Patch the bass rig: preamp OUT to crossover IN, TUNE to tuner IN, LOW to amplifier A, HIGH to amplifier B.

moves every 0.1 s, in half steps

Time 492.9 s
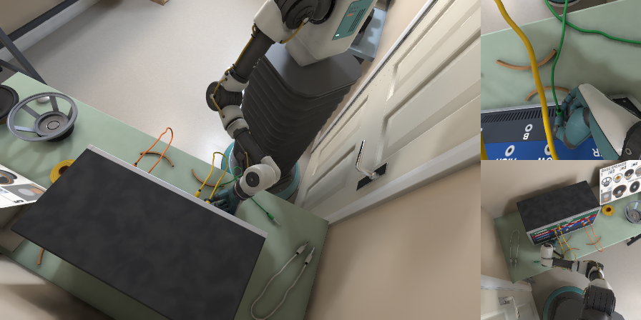C562 R494689303409528470530595496003t518533608i518558607m507546562r490543556l478542551e505649388

R495496487
R494496486
R494496483t500514491i503488493
R492498479t500517490i503486492
R492498482t500519489i503484490
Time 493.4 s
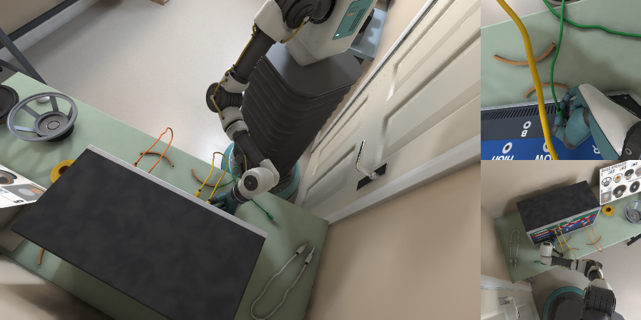C562 R493689300409528471530595496003t519534607i521558607m507546562r490543556l478542551e505649385

Rt500521487i501482488
R498498490t501523485i504480486
Rt501525483i505478484
Ri504479485
R498498493t500520488i503483490
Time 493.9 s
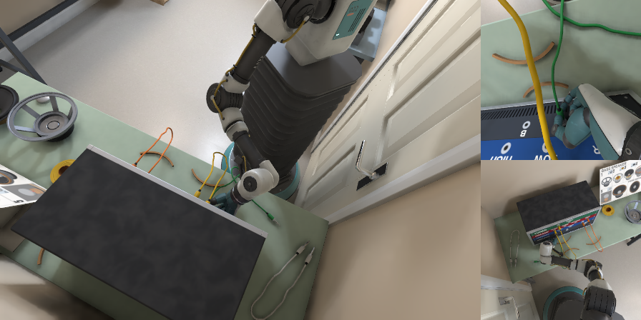C562 R492689300409528471530595497003t520534607i519557607m507546562r490543556l478542551e505649384

R501498499t499507496i501494497
R503498503t500499500i500501501
R503498508t500496501i500503500
R505496513t500494501i500506500
R506496520
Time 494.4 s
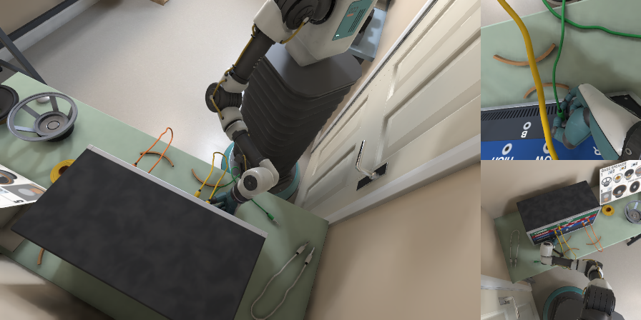C562 R493689301409528470530595497010t520529608i519561607m507546562r490543556l478542551e505649386

R511494524t499499499i499504500m500499502r500499502l500499501
R509496525t498501499i499502501m500499506r500498503l500499503
R508496521r500498507l501498506
Rm500500506r500499504l500500504
Rt499500499m500500506l500500502
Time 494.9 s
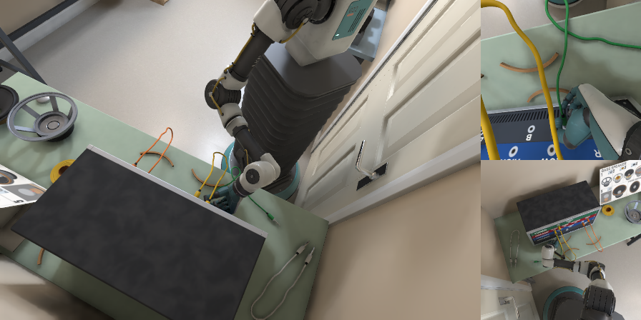C562 R494688305409528470530595496011t519529607i518564608m507544569r490541562l478540556e504649389

Rm500499505r500500502l500500502
Rt499505500i500495500m500499504r500499505l501499504
hold
Ri501495500
Rt500502500i501496500
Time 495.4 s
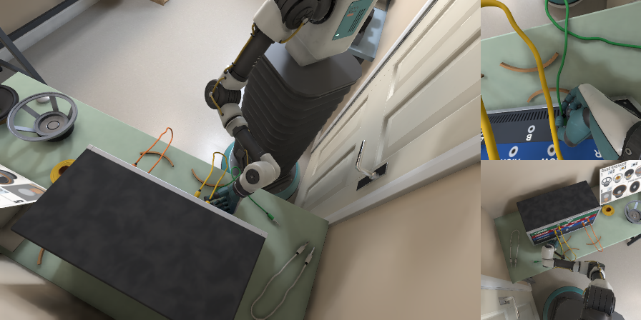C562 R494689305409528470530595497003t517534607i518559608m507543574r490540566l478539560e504649389

Rt500502500
Rt500498500i500499500
Rt501503497i501494497m500500499r500500498l501500499
Rt500503500i500499500m499500500r500500499l501500500
Rt500505498i500495498m500500499r500500499l500500499
Rt499501501i499502501m500500501r500500501l500500501
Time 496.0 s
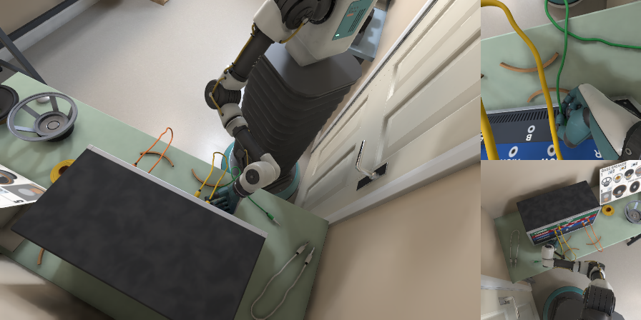C562 R494689305409528470530595497000t518537606i519555607m506543574r490540565l479539559e504649389

Ri500498500m500501500l500499500
R501496499t500501499i500497499m500500497r500500498l500500498
R500498494t500500499i500497499r500500497l501500497
R497498489t500501499m500500497
R494496483t500499501i500500501r500501498l500501499
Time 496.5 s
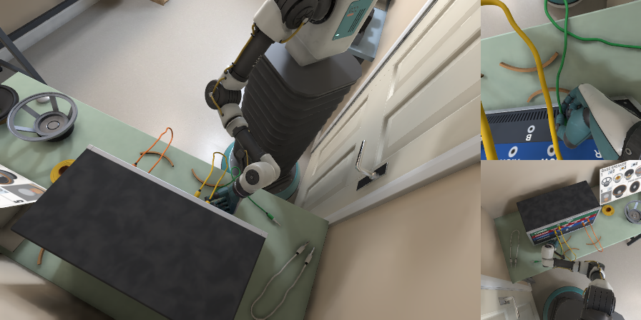C562 R494689305409528471530595497000t518537605i519554607m506543571r490540563l479539557e504649389

R492494479t500500501i500500501
R492496476t499501500i500499500
R492496473i500498500
R491496472m500500499l501500499
R489496473t498501500r500500499
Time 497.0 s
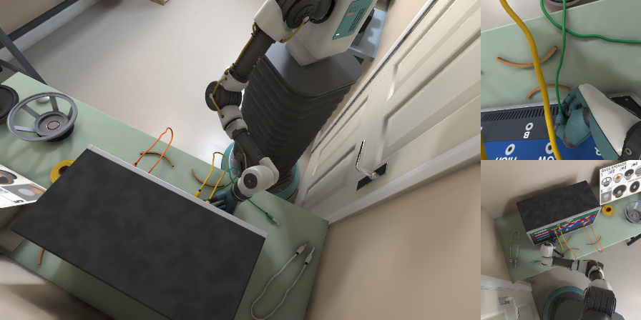C562 R492689302409528471530595497000t519537605i519555607m506544570r490541562l478540556e504649386

R492496476m500500498r500500498
Rt498503500i500497499m500500498l500500498
R495494485t498504500i500496499m500500497r500500497
R500494494t499505500i501495499m500500497l500501498
R504494501t498505499i501494499m500500497r500501497l500501498
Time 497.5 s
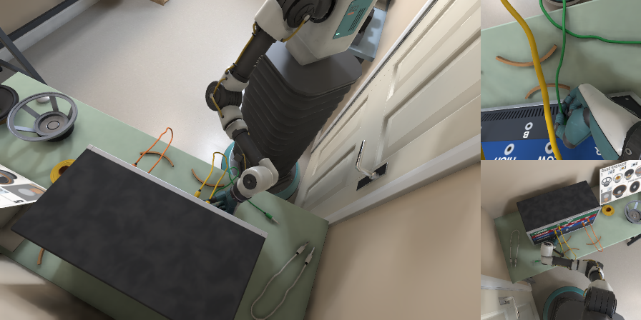C562 R492689301409528470530595497000t520537604i519554606m507544567r490541559l478540554e504648386

R504494504m500500497l500501498
R504496504t498504499i500496498m500500499r500500499l500500499
R504496504t498498501i499503499m500500503r500500502l500500502
Rt499492501i499510500m500498505r500499504l501498506
Rt499491502i499512500m500500508l500499504
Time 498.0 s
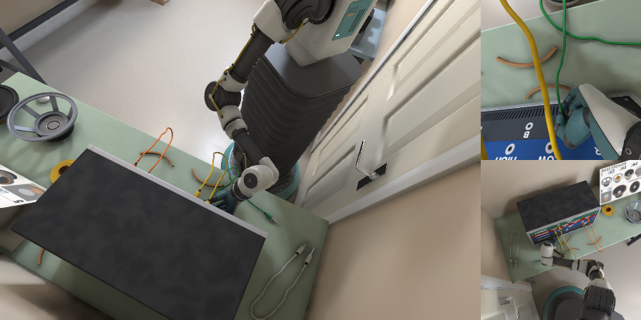C562 R493689302409528470530595496000t518535606i519558607m507543567r490541560l478540554e504649387

Rt499491502r500497504
Rt499496500m500501505r500498503l500500502
Rr500499503
Rt500500499
Rl501500501
Rr500501501
hold
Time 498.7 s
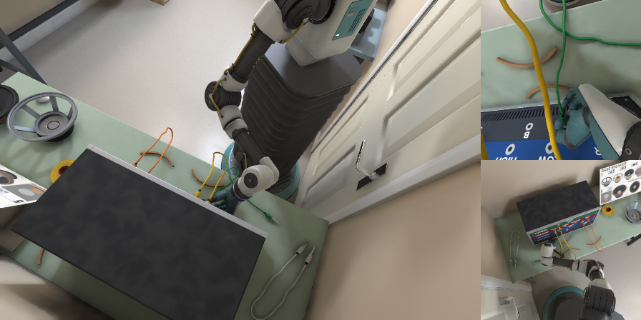C562 R493689302409528470530595497013t517527606i518567607m507544574r490540565l479540559e504649387

Rr500501501l500499501
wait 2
R507494504
R516492509
R527490518
R536490520499502499500
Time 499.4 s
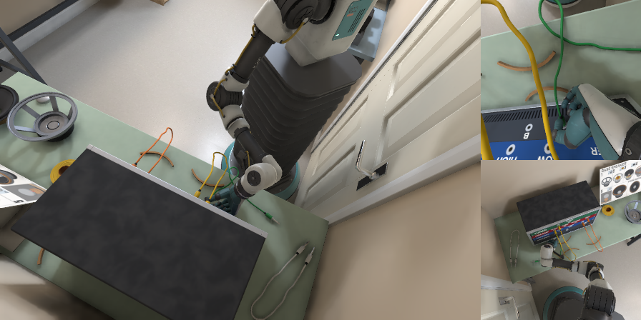C562 R496688304409528470530595496013t517527606i518567607m507544574r490540566l479539560e505650388

R547490509491506492500
R555494491485512483500
R563498480478518477500
R566500474477522472500
R567500476475524471500
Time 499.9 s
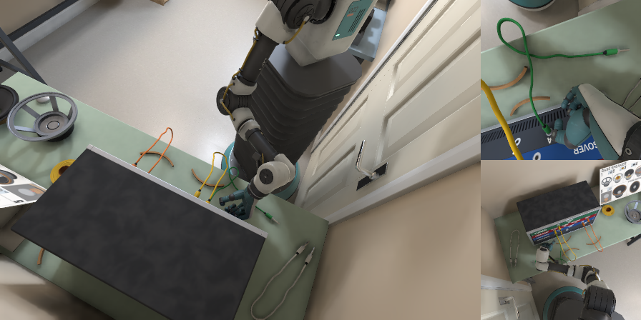C562 R509688302411539477543588479013t517527606i518567607m507544574r490540566l479539560e514653387

R567498476475524471500
R566500477477524470500
R565500478477524470500
R563500477477524470500
R563500477477526470500
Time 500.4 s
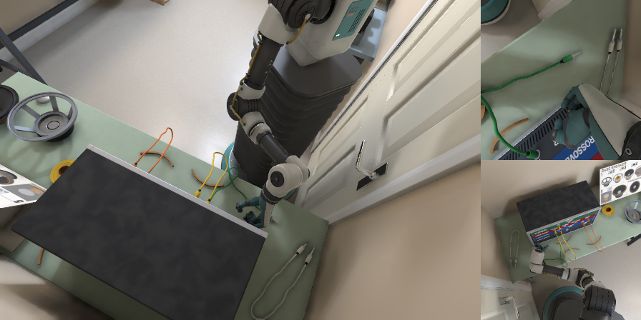C562 R524689296418556485556569454013t517527606i518567607m507544574r490540566l479539560e523655385

R560498474478526471500
R559498473478524471500
R557496472479524469500
R556496470479524469500
R553494467479526469500
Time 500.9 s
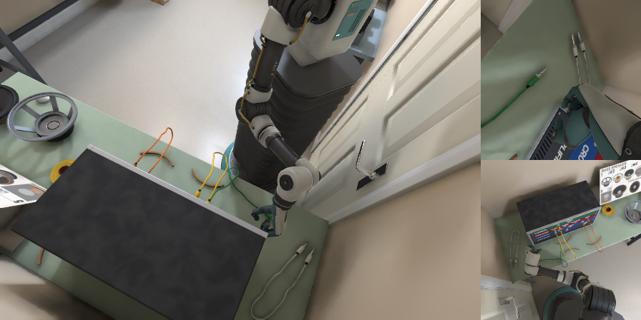C562 R538690289431572489558545432013t517527606i518567607m507544574r490540566l479539560e530656382

R550494468479526469500
R550492468479526469500
R549492466481526468500
R549492466481524468500
R547490465481524468500
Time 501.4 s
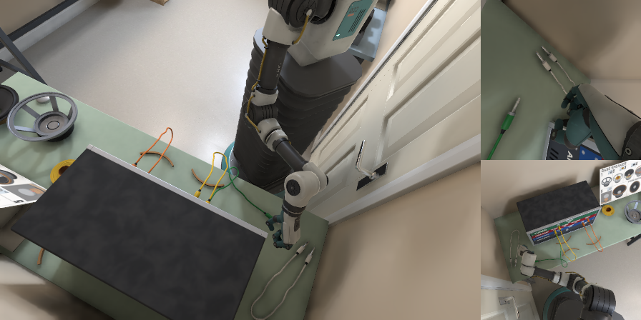C562 R550689281449586490550519415013t517527606i518567607m507544574r490540566l479539560e536656379

R549490466481524468500
R547488465482526467500
R546488466482526467500
R546488466484524468500
R539488471485520472500
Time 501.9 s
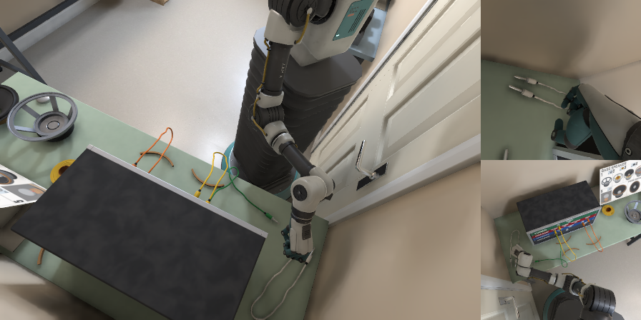C562 R561687272470594485533496406013t517527606i518567607m507544574r490540566l479539560e541656377

R533488476488518475500
R525490482491514480500
R519492488493508485500
R508496494496504493500
R503496500
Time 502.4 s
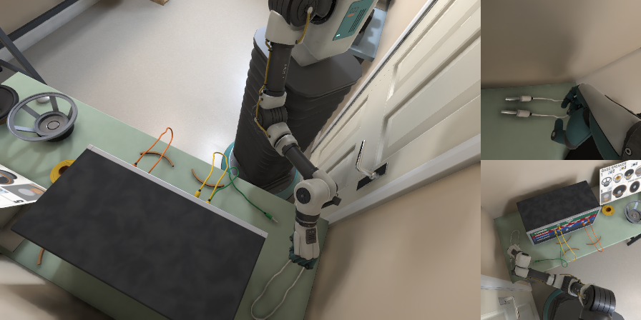C562 R566687269481596481524486404013t517527606i518567607m507544574r490540566l479539560e544655375

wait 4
R500496503
R499496504
hold
hold
hold
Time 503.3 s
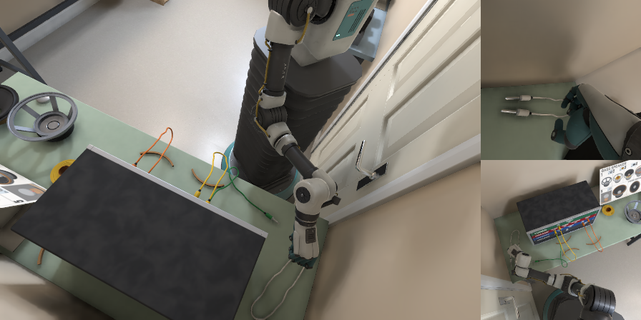C562 R566686269481596481524486404013t517527606i518567607m507544574r490540566l479539560e544655376

B499501499
B495505493
B487513480
B477522465
B469531454
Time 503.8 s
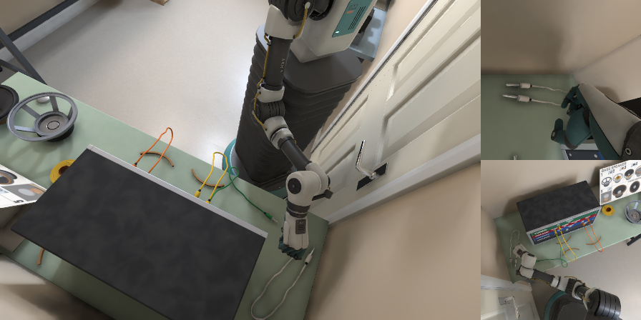C562 R557687278480596483517487402013t517527606i518567607m507544574r490540566l479539560e543656384

B463536446
B462539443
B462538443
B467534449
B474526459
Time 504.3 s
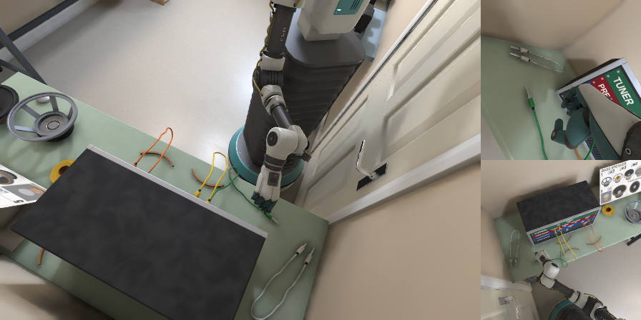C562 R539685312477596486499486401013t517527606i518567607m507544574r490540566l479539560e544655417

B483518472
B492508487
hold
hold
hold
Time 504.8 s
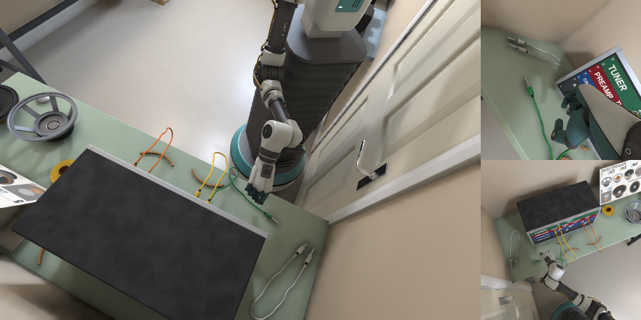C562 R535687316476596488495486401013t517527606i518567607m507544574r490540566l479539560e545655425

hold
hold
hold
hold
hold
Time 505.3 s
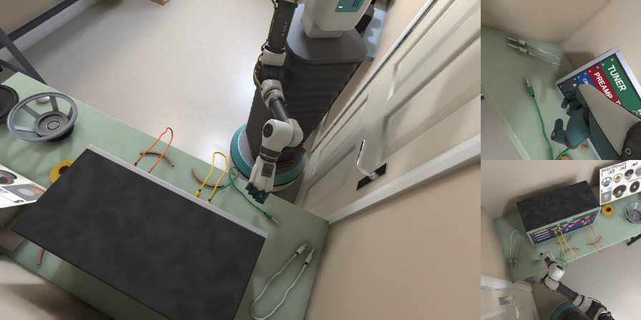C562 R536686317476596488495486401013t517527606i518567607m507544574r490540566l479539560e546655425

hold
R504500496498504493500
R508502491497510486500
R512504484495516479500
R514506480494520472500
